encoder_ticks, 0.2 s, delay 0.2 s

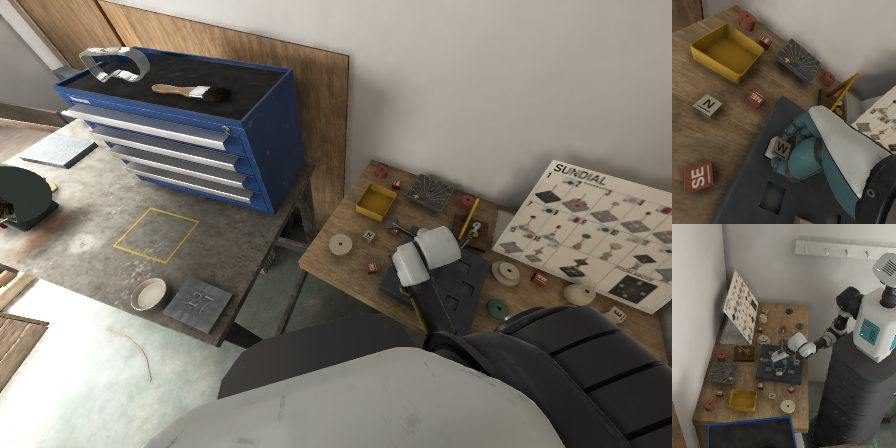R joints -18 13 129 -10 -88 54, 313 -315 62, 0 14 -99, 68 -72 -10, 16, tips 15 25 124, 15 66 125, 7 45 63, -10 43 56, -22 42 51. Torso joints 437. Base. Camera 60 -22 679, 55 -14 -82, -25 -97 0
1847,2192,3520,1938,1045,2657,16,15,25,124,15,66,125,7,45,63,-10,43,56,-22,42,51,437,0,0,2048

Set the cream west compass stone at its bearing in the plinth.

1849,2196,3509,1939,1050,2659,0,17,45,118,18,48,119,7,44,62,-11,43,56,-21,41,52,437,0,0,2048
